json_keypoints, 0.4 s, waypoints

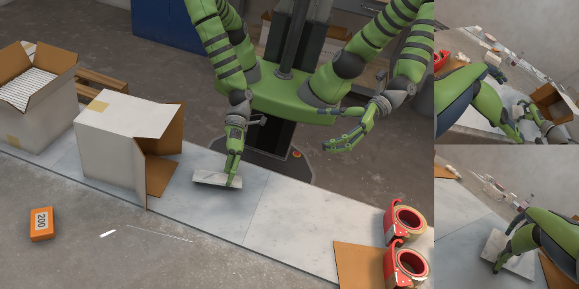R 665 -9 832, 38 4 -92, 90 23 38, 49, tips 17 -5 144, 16 80 144, 7 37 66. L 552 205 1033, 24 -87 -44, -95 -30 6, 118, tips 15 27 141, 23 -110 144, 6 -110 144. Camera 1422 146 1661, -71 -19 -67, -36 93 11
{"right": {"points": [619.5, -14.3, 942.7, 634.6, -17.3, 818.8, 696.2, -1.5, 845.0], "thumb": [16.9, -5.4, 144.4], "index": [15.6, 80.3, 143.9], "middle": [7.3, 36.5, 66.1]}, "left": {"points": [523.2, 309.1, 1085.5, 486.5, 184.7, 1037.2, 618.1, 225.8, 1028.7], "thumb": [15.1, 27.5, 140.9], "index": [23.2, -110.2, 143.8], "middle": [6.1, -110.3, 143.7]}}

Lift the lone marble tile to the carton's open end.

{"right": {"points": [607.1, -44.2, 942.1, 629.2, -42.4, 821.1, 678.7, -38.0, 842.3], "thumb": [17.1, 5.6, 147.2], "index": [16.0, 66.7, 141.8], "middle": [7.3, 36.6, 66.0]}, "left": {"points": [523.2, 308.9, 1085.6, 486.6, 184.6, 1037.0, 618.2, 225.8, 1028.7]}}
